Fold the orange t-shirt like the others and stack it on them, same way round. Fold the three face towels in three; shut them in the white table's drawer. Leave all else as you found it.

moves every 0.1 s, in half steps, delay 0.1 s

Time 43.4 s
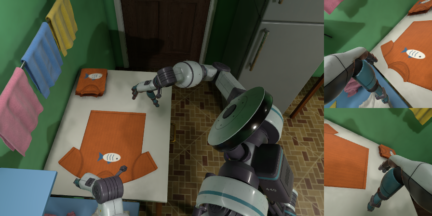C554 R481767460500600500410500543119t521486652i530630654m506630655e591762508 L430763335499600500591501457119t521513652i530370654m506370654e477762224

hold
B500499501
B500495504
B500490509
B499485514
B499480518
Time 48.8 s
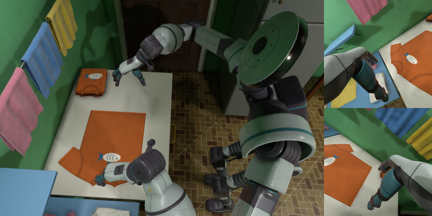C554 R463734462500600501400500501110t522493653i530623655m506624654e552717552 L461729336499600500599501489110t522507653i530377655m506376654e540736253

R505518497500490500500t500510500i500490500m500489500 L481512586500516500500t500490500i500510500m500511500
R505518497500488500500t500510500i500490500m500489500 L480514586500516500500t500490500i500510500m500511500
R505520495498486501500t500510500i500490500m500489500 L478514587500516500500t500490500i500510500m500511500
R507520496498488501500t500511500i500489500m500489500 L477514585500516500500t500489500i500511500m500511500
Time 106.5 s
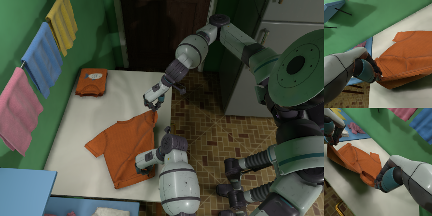C554 R494751435501600500403500474000t519548654i527561654m506561655e584702539 L484766361500600500598500521000t520450654i529439654m505437656e529717252

R495490503 L497494497500498500500
R493490504500502500500 L495492497
R493490504 L495492497500498500500
R495490503 L495492497
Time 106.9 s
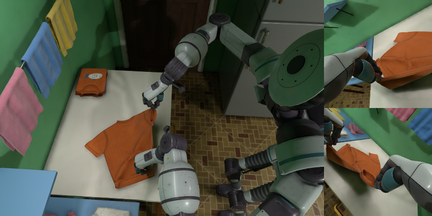C554 R493749436500600500403500474000t519548654i527561654m506561655e583700539 L483764360500600500598500522000t520450654i529439654m505437656e529716252

R495490503 L495494497500498500500
R495490503 L495494497500498500500
R492490502500502500500 L496492499500498500500
R492490502 L496492499500498500500
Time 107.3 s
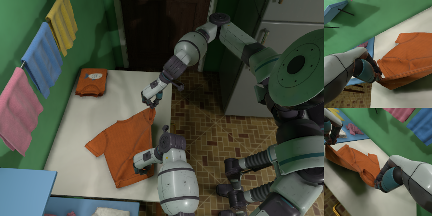C554 R492747437500600500403500475000t519548654i527561654m506561655e583700539 L482762360500600500597500523000t520450654i529439654m505437656e529715252

R493490504 L497492497500498500500
R495490503 L497494497500498500500
R495490503 L495492497500498500500e496490501
R495490503 L495492497500498500500
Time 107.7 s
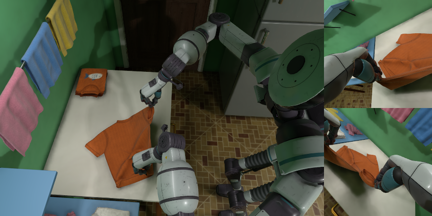C554 R490745437500600500403500475000t519548654i527561654m506561655e582699538 L481761359500600500597500525000t520450654i529439654m505437656e529714252

R493490504500502500500 L495492497500498500500
R495490503 L495492497500498500500
R497492503 L496494499
R497494503 L498494499500498500500
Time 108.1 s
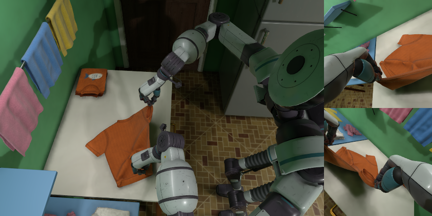C554 R489743438500600499403500476000t519548654i527561654m506561655e582699538 L480759359500600500597500526000t520450654i529439654m505437656e528714252

hold
hold
hold
hold
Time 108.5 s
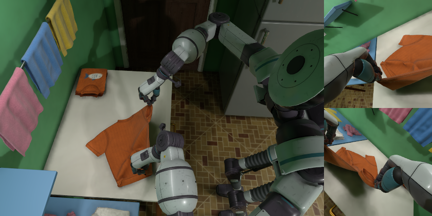C554 R489742438500600500403500476000t519548654i527561654m506561655e582699538 L480758358500600500596500527000t520450654i529439654m505437656e528713252

hold
hold
R497492503 L498494501504500501500
R493484504500502500500 L494488502510498499500
R489476505 L492480500518498497500
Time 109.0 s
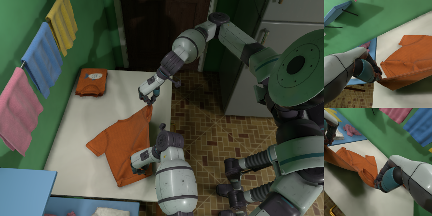C554 R488741438500600500403500476000t519548654i527561654m506561655e581698538 L480758359500600502596499527000t520450654i529439654m505437656e529713251

R487472506 L487476499524498498500
R485466506500502500500 L485472500528496497500t503483494i500510496
R483464507 L486470502530496496500t503480493i500511496m501508496e528496466
R481464507502502499500 L485468500531496498500t503477491i499513494m501509495
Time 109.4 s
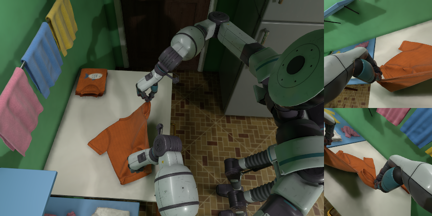C554 R485735440500600499403500478000t519548654i527561654m506561655e579697538 L477752360502598519595492529000t520450654i530440654m505437656e534713246

R481464507502502499500 L485468500531496498500t504475490i498514494m501510495
R483464507500504500500 L485470500532496496500t504472489i498516493m502511494
R484462509 L484470502532496496500t505470488i499519492
R484464509501502502500e494482500 L484470502532496498500
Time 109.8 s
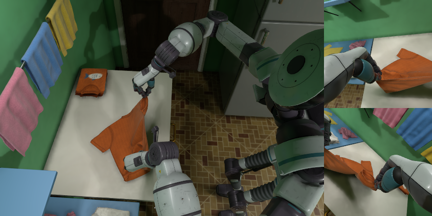C554 R482729441501600500402500479000t519548654i527561654m506561655e577695537 L475747361504593538595485528000t519450654i527438655m505437656e538714241

R484466509 L486470502531496498500
R484466509502502499500 L488472501530496496500
R485468506500504500500 L488474501528496497500
R488474503 L488482501522498498500
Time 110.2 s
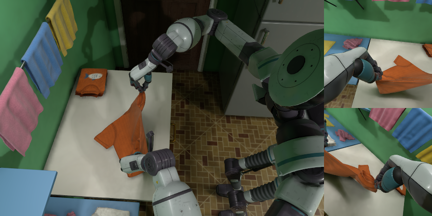C554 R479721443500600500402500480000t519548654i527561654m506561655e575692536 L472740362505582557593476527000t521450654i532441654m506437656e543715236

R491482505 L492486500516498500500e513498488
R495490503 L496492501t503473489i497515493
Lt503475490i497513494m500510494
Lt502482494i499510496m500508496
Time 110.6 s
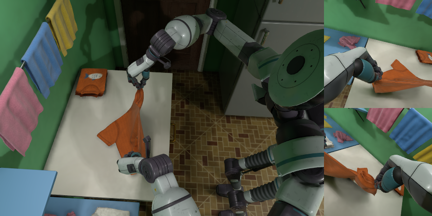C554 R476717443500600500402500482000t519548654i527561654m506561655e573691535 L471736363505575566593472525000t520450654i528440654m506437656e546715234

Lt503484495i502509497m501506497
hold
hold
hold
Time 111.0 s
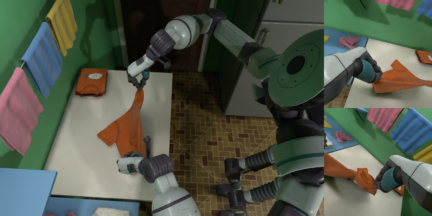C554 R476717443500600500402500482000t519548654i527561654m506561655e573691535 L470736363505575566593472525000t520450654i531439654m506437656e546715234

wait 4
R501498502 L500498500
R495488505 L495490503
R488476509500502500500 L487478506
R478464512 L478464510
R471456516500504500500 L471454514498500499500
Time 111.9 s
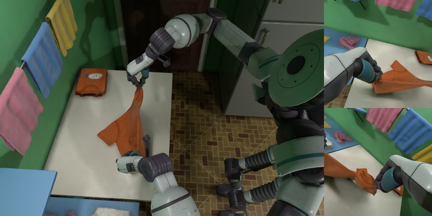C554 R475714445500600500402500482000t519548654i527561654m506561655e572690535 L469733364504575566593472525000t520450654i531439654m506437656e544714236

R466450519 L464450514496500499500
R462446520502504499500 L459446515
R458446520 L457448516496500501500e459472534
R453448517500504500500 L452450515494500502500e459466534
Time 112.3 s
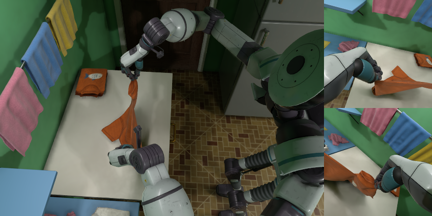C554 R468705448500600500401500484000t519548654i527561654m506561655e568687533 L462724366505576565593472525000t520450654i531439654m506437656e538712241

R449454518 L448454514494500500500e460472538
R446456516 L446456514e461478541
R444460515502502501500 L442462514494500502500e463478541
R441464512502504501500 L439466512492500502500t502483494m500508496e463474541
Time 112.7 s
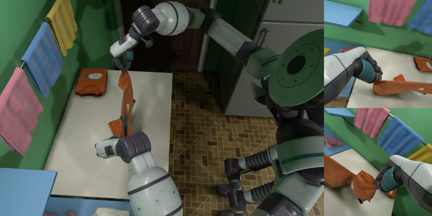C554 R456694452501600500401501486000t519548654i527561654m506561655e559683527 L450713370505578562593473526000t521450654i531439654m506437656e527704251

R439466512501504502500 L439468510494500502500t502484495m500507496e466474542
R439470510 L439472512494500502500t503482494i498510496m501508496e468476542
R437472511501502502500 L437472511492498502500t503483494m501507496
R435476511 L435476511492498502500t503480493i498511496m501508496
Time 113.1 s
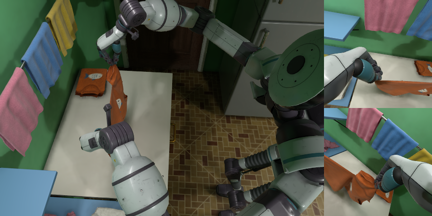C554 R445688454501600500401501488000t519548654i527561654m506561655e553680522 L439708372506581559593474527000t520450654i531439654m505437656e522700258

R434476509501502502500 L432478510492500502500t503478491i499513494m501509495
R434480507501502502500 L432480510492500502500t503480493i499512495m501508496
R436482507 L436484509492498502500t504477492i499513495m501509495
R442486507 L442488507495498503500t504475490i499514494m501510495e479474539
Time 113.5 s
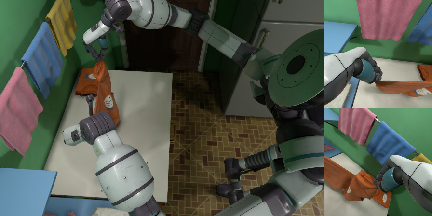C554 R429683456501600500401501489000t519548654i527561654m506561655e542676512 L423703374505584553593476528000t520451654i530440654m505437656e513694271

R454492506502502501500 L453494504495498503500t504472489i499515493m502510494
R466496503 L466496503t505470487i497517492m502511494
R482496501 L482498503499500502500i494514493
Lt503477491i495511495m501510495
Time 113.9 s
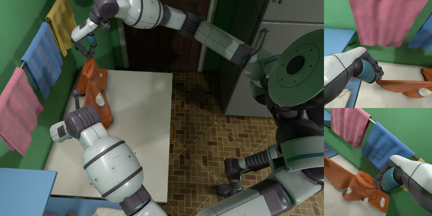C554 R420681457501600500401501490000t519548654i527561654m506561655e538674507 L414701375504586551593478530000t521449654i533441654m506437656e511691276

Lt502484495i498509497m501507497
L501498498t502486496i498508497
R500500500 Lt502486495
hold
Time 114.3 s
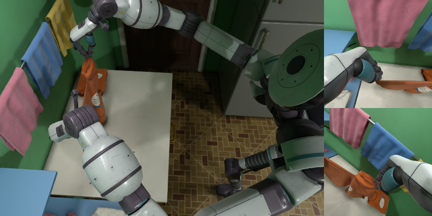C554 R420681457500600501401501490000t519548654i527561654m506561655e538675507 L414701375504586551593479529000t521449654i531439654m505437656e511691276

hold
R498500501
L499500498
hold
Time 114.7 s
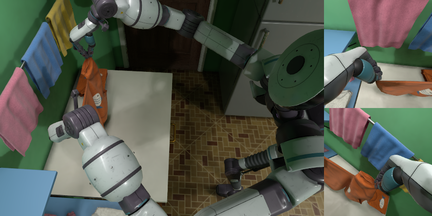C554 R420681457500600501401500490000t519548654i527561654m506561655e538675507 L414701375504586551593479530000t520450654i530439654m505438656e511691276

hold
L500500500
R500500500
hold
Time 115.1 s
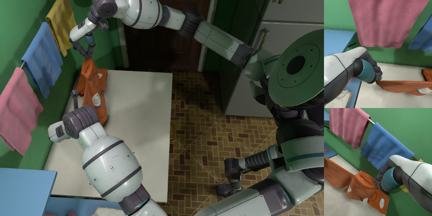C554 R420681457500600501401500490000t519548654i527561654m506561655e538675507 L414701375504586551593479530000t520450654i530439654m505438656e511691276

hold
hold
hold
hold
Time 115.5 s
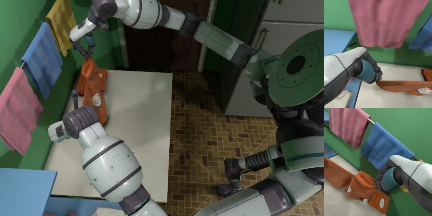C554 R420681457500600501401500490000t519548654i527561654m506561655e538675507 L414701375504586551593479530000t520450654i530439654m505438656e511691276

hold
hold
hold
hold
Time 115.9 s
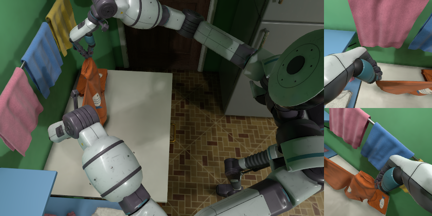C554 R420681457500600501401500490000t519548654i527561654m506561655e538675507 L414701375504586551593479530000t520450654i530439654m505438656e511691276

hold
hold
hold
hold
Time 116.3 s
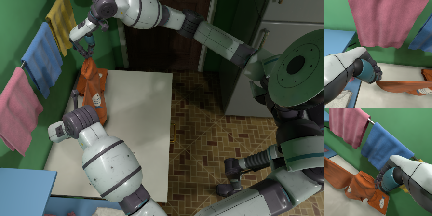C554 R420681457500600501401500490000t519548654i527561654m506561655e538675507 L414701375504586551593479530000t520450654i530439654m505438656e511691276

hold
hold
hold
hold
hold
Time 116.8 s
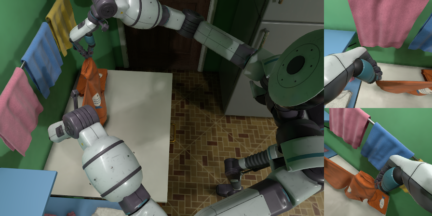C554 R420681457500600501401500490000t519548654i527561654m506561655e538675507 L414701375504586551593479530000t520450654i530439654m505438656e511691276

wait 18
R510506499 L510506499
R521512501 L520512499
R533518501 L532518498
R539522500e532512533 L541522497
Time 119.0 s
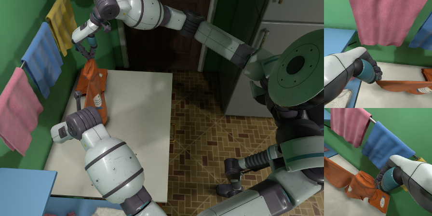C554 R422683457500600501400500490000t519548654i527561654m506561655e539676509 L416703375504586550593479530000t520450654i530439654m505438656e512692274

R545530498 L547528498
R549532499 L547532498499500498500
R549536499 L547536498
R547536498 L547536496t503482494i499511496m501507496
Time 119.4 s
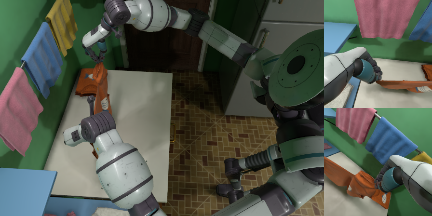C554 R433690457500600501400500490000t519548654i527561654m506561655e548680518 L427710374503586550593479530000t520450654i530439654m505438656e516698267

R547538498 L548538495t503483494i499510496e518514468
R547536498 L546538494
R545538496 L545538496t503481493i499512495
R543538497 L545540496t503482494i499511496
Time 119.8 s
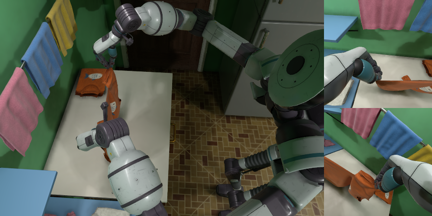C554 R443698456500600501401500490000t519548654i527561654m506561655e555684524 L437718373503586550593479530000t520450654i530439654m506437656e520702261

R541542497 L543542497t502485495i499509496
R543542497 L543544497
R543542497 L543544497
R543542497 L543542497
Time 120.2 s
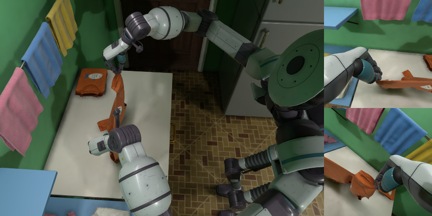C554 R451705456500600501401500490000t519548654i527561654m506561655e560687527 L445726373503586550593479530000t520450654i529440654m506437656e523706257

R541542499 L542542495
R541542499 L543542497e519512478
R541542497 L543544497
R541540497 L542542495
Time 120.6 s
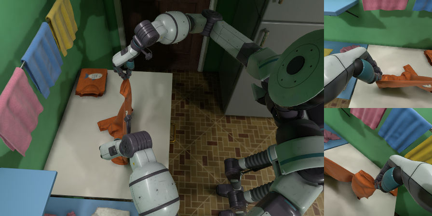C554 R460714455500600501401500490000t519548654i527561654m506561655e567691532 L454735372503586550593479530000t520451654i529440654m506437656e527710252

R541542497 L543542497
R543542497 L543540497
R543542497e538504519 L543542497
R543540497500498500500 L542542495
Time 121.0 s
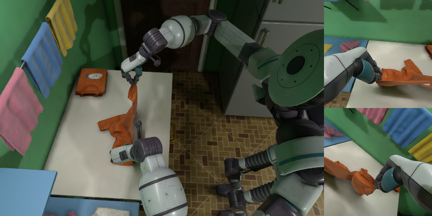C554 R469723454500600501401500490000t519548654i527561654m506561655e574693536 L462744371503586550593479530000t520451654i529440654m506437656e531714248

R543542497 L542544495
R543544497499496498500 L543544497
R541542497 L543542497
R541542497498496501500 L543542497e521516484
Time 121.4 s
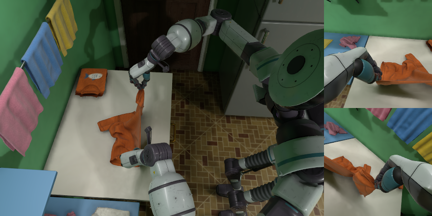C554 R478732454500600501401500488000t519548654i527561654m506561655e582694539 L471753371504586550593479530000t520451654i529440654m506437656e536719245

R541542497498494501500 L543544497e519512485
R541542499500494500500 L543542497
R539540500500496500500 L541540497
R536536497500496500500 L536536497
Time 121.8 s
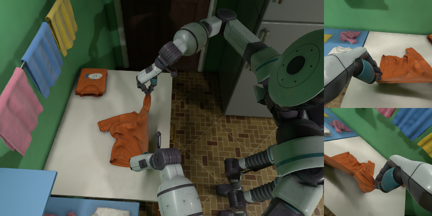C554 R488741453499600500401499484000t519548654i527561654m506561655e592696542 L481763370504586551593479530000t520451654i529440654m506437656e541724241

R529528499499496498500 L528530497
R520520499 L522522496
R510512499 L512512499
hold
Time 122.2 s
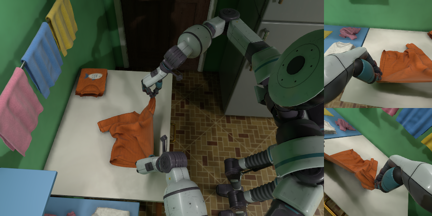C554 R492746453500600500402500482000t519548654i527561654m506561655e596696543 L486767370504586551593479530000t520451654i529441654m506437656e544726240

hold
hold
hold
hold
R508506500 L504504499
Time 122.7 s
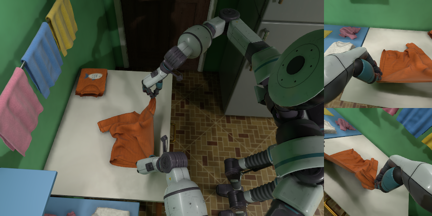C554 R492746453500600500402500482000t519548654i527561654m506561655e596696543 L486767370504586550593478530000t519451654i529441654m506437656e544726240

R515514500501498498500 L508508498
R523522500500498494500 L514514498
R527528499502500491500 L518516497
R532534498502500491500 L520518499
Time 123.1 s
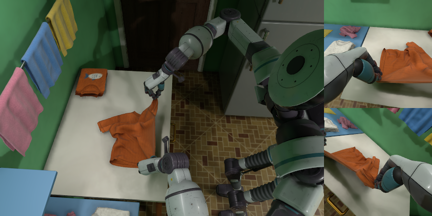C554 R496749453503600500402503481000t519548654i527561654m506561655e597697544 L488770369504586550593478530000t519451654i529441654m506437656e545727240

R534536497502500491500 L522518498
R537536498502500491500 L522520498e509502494
R537534498503500489500 L520520497
R534536497503500489500 L520518497
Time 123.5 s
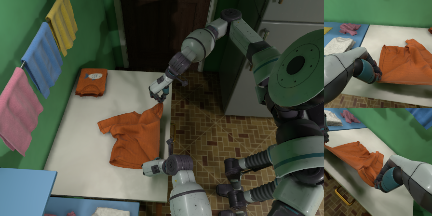C554 R504757452509600501402509481000t519548654i527561654m506561655e599697544 L492774369504586550593479530000t519451654i529441654m506437656e547729239

R534536495503500489500 L520518499
R536536497503500489500e505498503 L520518499
R537536498501500489500 L520518499
R535536499501500489500 L520516499
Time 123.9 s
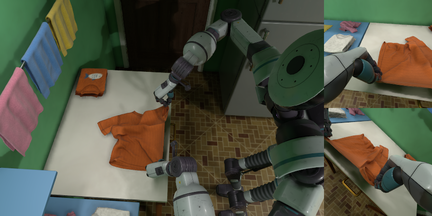C554 R512765451518598503403518482000t519548654i527561654m506561655e601698545 L497778369504586551593479530000t519451654i529441654m506437656e550731237

R536538497503500487500 L520516499
R534536495503498487500 L518516499499502498500
R534536495503498487500 L516516498499504498500
R536536497503500487500 L516514498502506499500
